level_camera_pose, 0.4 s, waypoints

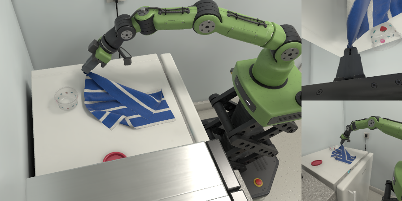R -180 795 783, -62 78 -9, 4 -9 -100, 2. Camera 882, 5 78 63, 100 -7 0
R455699446438578491504491400002

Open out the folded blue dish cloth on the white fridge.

R450713453432573497489486402005
